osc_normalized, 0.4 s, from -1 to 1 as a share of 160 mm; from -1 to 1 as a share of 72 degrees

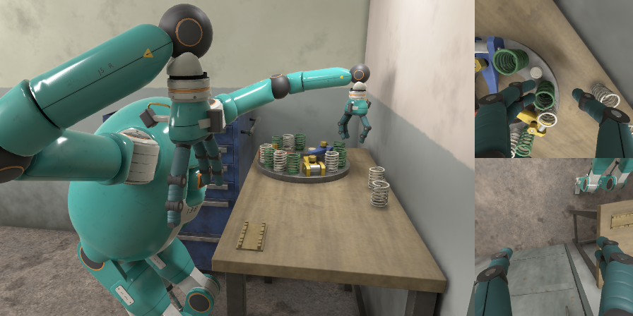R 328 -418 1069, 0 0 -100, 0 100 0, 126, tips 0 -75 146, 12 74 147, -12 74 147. L 583 479 945, -1 0 -100, 78 -63 -1, 57, tips 0 38 145, 12 -36 146, -12 -36 147. Base. Camera 535 -867 1287, -28 91 -31, 96 29 -2

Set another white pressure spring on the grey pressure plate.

[0.000, 0.000, 0.000, 0.000, 0.000, 0.000, -1.00, 0.000, 0.000, 0.000, 0.000, 0.000, 0.000, 0.000, 0.000, 0.000, 0.186, -0.325, -0.069, -0.001, -0.007, 0.563, 0.09, 0.000, 0.000, 0.000, 0.000, 0.000, 0.000, 0.000, 0.000, 0.000, 0.000, 0.000, 0.000]
